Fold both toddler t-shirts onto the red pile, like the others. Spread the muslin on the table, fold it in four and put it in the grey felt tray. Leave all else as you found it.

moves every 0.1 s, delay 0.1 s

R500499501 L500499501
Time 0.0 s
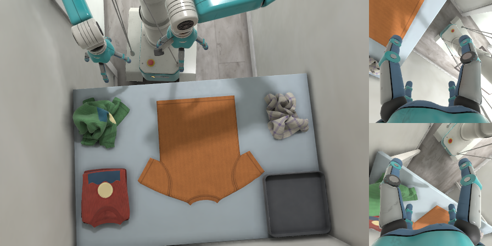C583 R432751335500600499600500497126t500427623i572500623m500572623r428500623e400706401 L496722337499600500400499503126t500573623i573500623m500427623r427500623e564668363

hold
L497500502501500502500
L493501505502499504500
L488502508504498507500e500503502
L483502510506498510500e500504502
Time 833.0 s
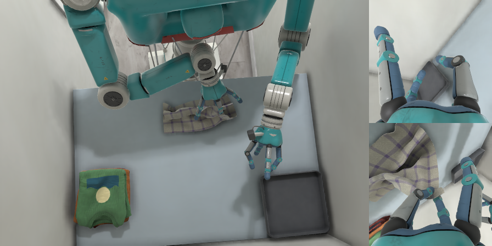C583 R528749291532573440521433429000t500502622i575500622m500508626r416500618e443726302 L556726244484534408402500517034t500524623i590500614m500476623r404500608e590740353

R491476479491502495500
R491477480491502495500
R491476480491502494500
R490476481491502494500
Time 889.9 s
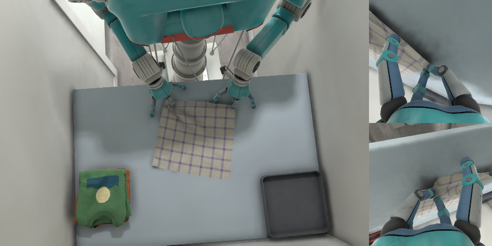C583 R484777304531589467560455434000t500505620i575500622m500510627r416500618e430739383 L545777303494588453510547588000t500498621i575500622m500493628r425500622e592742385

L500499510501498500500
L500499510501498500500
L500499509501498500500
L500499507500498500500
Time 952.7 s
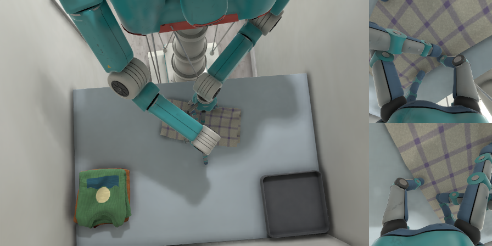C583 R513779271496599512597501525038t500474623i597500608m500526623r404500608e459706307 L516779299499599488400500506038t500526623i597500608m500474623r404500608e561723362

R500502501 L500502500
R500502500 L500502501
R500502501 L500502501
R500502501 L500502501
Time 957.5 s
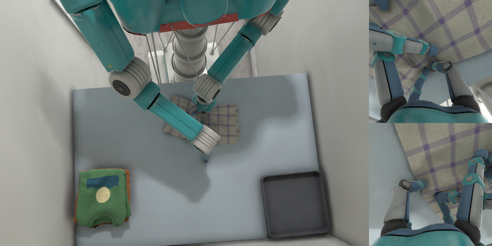C583 R514781271497599511597500525023t500482622i591500613m500518621r408500612e460706307 L516781298499599488400500506003t500507623i597500608m500491623r402500607e561723362

R499503501i507500494m500491500
Ri504500495m500489498r495500496
Rr499500499
hold
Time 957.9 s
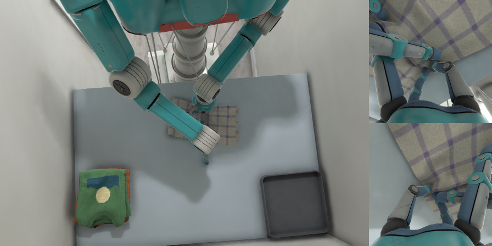C583 R514781271497599512597500525001t500495622i597500608m500510622r401500606e460706307 L516781298499599488400500506003t500507623i597500608m500491623r402500607e561723362

Ri503500496
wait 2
R497498500 L501496500
R497493500 L501491501
R499488500 L500487500
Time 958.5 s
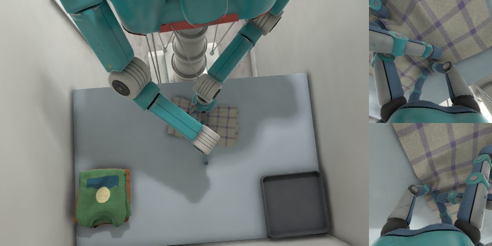C583 R513780271497599512597500525001t500494623i596500608m500508623r401500606e460707307 L516780298499599488400500506001t500506623i597500608m500492623r402500607e561723362

R500486501 L500486501
R500486501 L500485500
R500487500 L500486500
R500487500 L500486500
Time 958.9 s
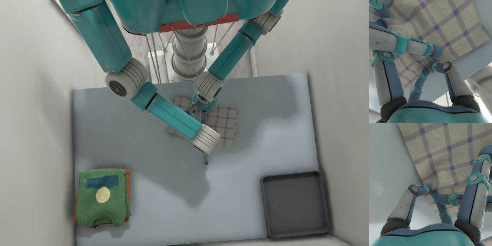C583 R513774271497599512597500525001t500494623i596500608m500508623r401500606e457707307 L516774298499599488400500506001t500506623i597500608m500492623r402500607e560723363

R500487501 L500487500
R500491501 L500491501
hold
hold
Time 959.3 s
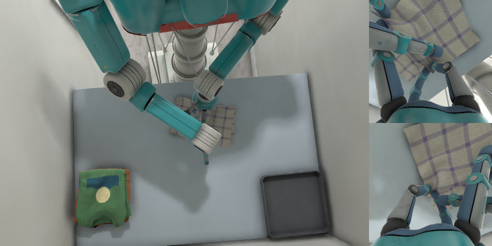C583 R513771271497599512597500525001t500494623i596500608m500508623r401500606e456707306 L516770298499599488400500506001t500506623i597500608m500492623r402500607e560723363

hold
hold
R499495500499502499500 L500496499499501499500
R498490499497503498500 L501491498498503498500
R497485497496505496500 L502486497496506496500
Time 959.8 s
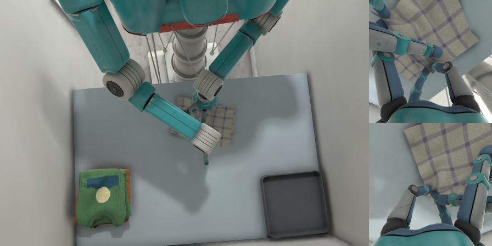C583 R513769271498600510597499523001t500494623i596500608m500508623r401500606e454708307 L516769298500599487400501508001t500506623i597500608m500492623r402500607e560723362

R496481496495507494500 L503482496494507494500
R496478495494509494500 L504480493494509494500e509499490
R495479494494510494500 L505480491494510494500
R496480492494511494500 L506481489494511494500
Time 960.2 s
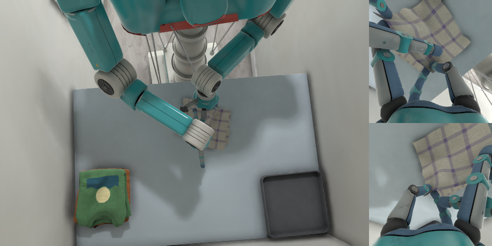C583 R512760268508600501599492511001t500494623i596500608m500508623r401500606e447711309 L518761294507597477403511521001t500506623i597500608m500492623r402500607e564723358

R495482492494512494500 L506482488495512494500
R495483491495513494500 L506483487495512494500
R495484491495513494500 L507485486495512494500
R496485491495512495500 L507485485495512494500
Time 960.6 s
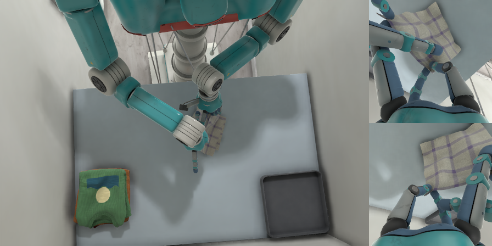C583 R510753264517598491598483493001t500494623i597500608m500508623r401500606e443713311 L521754288510594468410522536001t500506623i597500608m500492623r402500607e568722353

R497486491495512495500 L507485485495512494500
R497485491495512494500 L507485485496513494500
R496484492495512494500 L506484485496513494500e514494482
R496484492496512494500 L506484484496512494500
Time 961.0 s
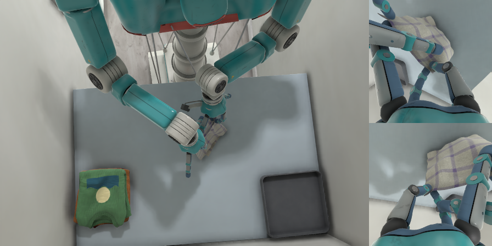C583 R508747260522595480594473477001t500494623i597500608m500508623r401500606e441715314 L524747281512591460421533551001t500506623i597500608m500492623r402500607e573720345

R496485492497512494500 L506485484496512494500
R497486493497513494500 L507485483497512494500
R497486493496513494500 L506486483497513494500
R498487493496512494500 L506487483497513494500
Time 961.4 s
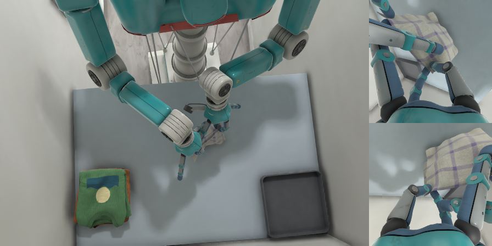C583 R507742256526593472586465463001t500494623i597500608m500508623r401500606e441716315 L527742275512588454433541561001t500506623i597500608m500492623r402500607e576717340

R498489492496512493500 L506489483497512494500
R498491493496512493500 L506491482496512493500
R498492493497512493500 L505492482496512493500
R499493493497511494500 L505494483497511494500
